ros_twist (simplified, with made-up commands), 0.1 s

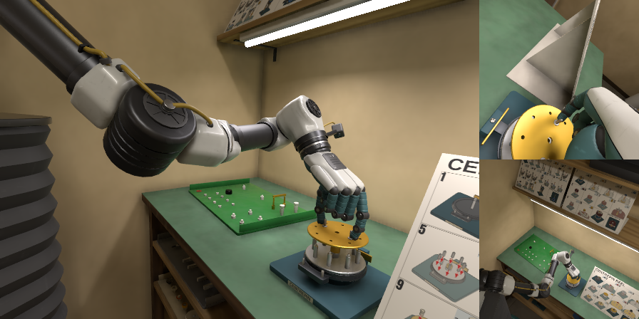R 342 -639 115, 0 0 -100, -52 -85 0, 40, tips 15 9 124, 15 82 125, 6 45 62, -10 43 56, -22 41 51. Base. Camera -167 -672 323, 89 42 -19, 44 -90 4

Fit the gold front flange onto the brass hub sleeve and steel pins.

twist: {linear: {x: -0.010, y: -0.003, z: -0.009}, angular: {x: 0.01, y: 0.00, z: 0.08}}
gripper: {position: 0.024}
thumb: {thumb_x: 0.000, thumb_y: 0.000, thumb_z: 0.000}
index: {index_x: 0.000, index_y: 0.000, index_z: 0.000}
middle: {middle_x: 0.000, middle_y: 0.000, middle_z: 0.000}
ring: {ring_x: 0.000, ring_y: 0.000, ring_z: 0.000}
little: {little_x: 0.000, little_y: 0.000, little_z: 0.000}
cmd_vel: {linear: {x: 0.000, y: 0.000}, angular: {z: 0.00}}
